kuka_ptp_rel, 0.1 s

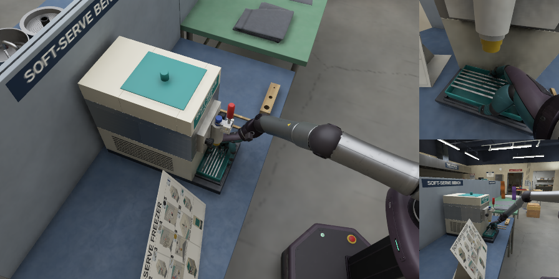R joints 25 94 -31 47 -71 -55 108, 679 -272 54, 18 53 -83, 96 -27 4, 76, tips 13 3 125, 24 98 125, 7 90 126, -10 43 56, -22 41 51. Torso joints 773. Base. Camera 682 390 1188, 4 -55 -83, -99 -13 4

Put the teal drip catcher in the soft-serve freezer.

PTP_REL {A1 -0.05, A2 -0.11, A3 0.13, A4 0.47, A5 0.16, A6 -0.04, A7 -0.44}
GRIP(61.3)
SET_thumb({thumb_x -0.2, thumb_y -10.0, thumb_z 1.0})
SET_index({index_x -0.4, index_y 7.0, index_z -0.8})
SET_middle({middle_x -0.4, middle_y 3.7, middle_z 0.2})
